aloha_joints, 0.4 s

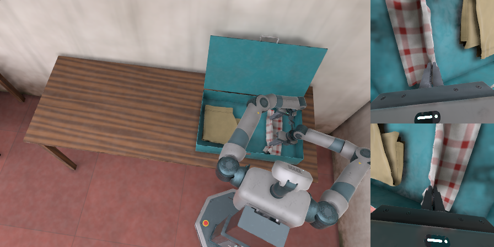R joints 82 23 -105 106 89 -54 62, 501 37 850, -13 37 -92, 29 -87 -39, 4. L joints 88 3 -117 58 96 -88 -107, 686 103 850, -13 37 -92, -30 87 39, 5. Torso joints 733. Base. Camera -368 256 2601, 38 19 -91, 46 -89 1
[1.542, 0.054, -2.049, 1.013, 1.682, -1.534, -1.861, 0.04, 1.438, 0.402, -1.836, 1.851, 1.549, -0.938, 1.085, 0.03, 0.733, 0.000, 0.000, 0.000]

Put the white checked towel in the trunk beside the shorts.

[1.526, 0.025, -2.072, 0.968, 1.674, -1.580, -1.875, 0.05, 1.401, 0.419, -1.816, 1.840, 1.568, -0.895, 1.038, 0.00, 0.733, 0.000, 0.000, 0.000]
